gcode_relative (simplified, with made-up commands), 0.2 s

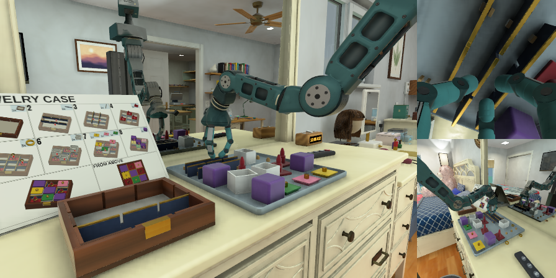R 596 108 68, 0 6 -100, -100 -1 0, 23, tips 0 -20 152, 17 10 152, -17 10 152. Base. Camera -12 586 238, 79 -59 -15, -60 -80 -2

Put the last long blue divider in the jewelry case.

G91 G1 X0.1 Y0.0 Z-15.1 A0.0 B0.0 C0.5 S19.5
M100 (thumb) 0.0 3.6 0.1
M100 (index) -2.4 -0.6 0.0
M100 (middle) 1.9 -1.4 0.0
